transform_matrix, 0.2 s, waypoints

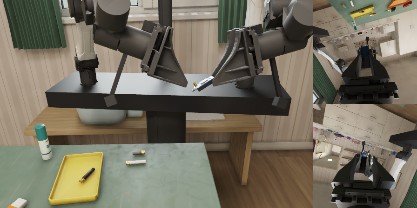R 469 95 219, -14 92 -38, -95 -23 -19, 46. L 450 172 214, 25 -94 -22, 96 22 17, 24. Camera 1003 135 410, -90 -16 -41, -16 99 -4
right matrix: 0.264 -0.954 -0.142 0.469 -0.332 -0.228 0.915 0.095 -0.906 -0.194 -0.377 0.219; gripper: 0.046
left matrix: 0.108 0.961 0.253 0.450 0.257 0.219 -0.941 0.172 -0.960 0.167 -0.224 0.214; gripper: 0.024

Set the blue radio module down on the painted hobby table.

right matrix: 0.273 -0.952 -0.138 0.465 -0.337 -0.229 0.913 0.108 -0.901 -0.202 -0.383 0.225
left matrix: 0.106 0.962 0.253 0.450 0.257 0.219 -0.941 0.172 -0.961 0.164 -0.224 0.214; gripper: 0.023
